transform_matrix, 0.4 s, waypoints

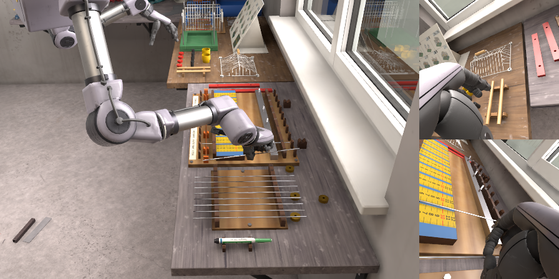R 427 -377 55, 16 10 -98, 87 45 18, 0, tips 15 40 108, 21 51 110, 5 44 72, -11 40 64, -27 38 58. L 487 386 190, 0 0 -100, -100 0 0, 96, tips 15 12 123, 26 -105 124, 5 -106 125, -16 -106 122, -40 -102 103. Base. Camera -185 -1173 743, 42 73 -53, 86 -50 -1
right matrix: -0.460 0.874 0.157 0.427 0.888 0.449 0.097 -0.377 0.014 0.184 -0.983 0.055; gripper: 0.000; thumb: 0.015 0.040 0.108; index: 0.021 0.051 0.110; middle: 0.005 0.044 0.072; ring: -0.011 0.040 0.064; little: -0.027 0.038 0.058
left matrix: -0.003 -1.000 -0.001 0.487 -1.000 0.003 0.001 0.386 -0.001 0.001 -1.000 0.190; gripper: 0.096; thumb: 0.015 0.012 0.123; index: 0.026 -0.105 0.124; middle: 0.005 -0.106 0.125; ring: -0.016 -0.106 0.122; little: -0.040 -0.102 0.103
base: 0.000 0.000 0.000

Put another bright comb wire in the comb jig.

right matrix: -0.498 0.867 0.014 0.447 0.866 0.497 0.063 -0.336 0.048 0.043 -0.998 0.087; thumb: 0.016 0.043 0.107; index: 0.021 0.046 0.107; middle: 0.005 0.044 0.068; ring: -0.011 0.041 0.061; little: -0.027 0.038 0.055
left matrix: -0.005 -1.000 -0.001 0.487 -1.000 0.005 0.002 0.386 -0.002 0.001 -1.000 0.190
